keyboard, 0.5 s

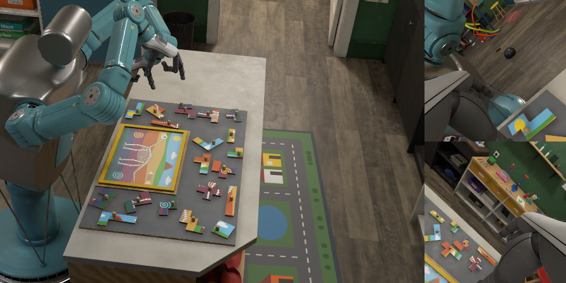R -92 889 1480, 0 100 0, 100 0 -7, 69, tips 15 -11 123, 15 101 125, 6 44 75. L -215 1130 1796, 0 100 0, 99 0 -10, 68, tips 15 11 123, 15 -101 125, 6 -43 74. Base. Camera 1271, 4 61 79, 100 -6 0

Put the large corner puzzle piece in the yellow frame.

R> d85 w68 q17 x32 thumb 0 17 0 index 0 -19 0 L> f32 x32 thumb 0 -17 0 index 0 19 0
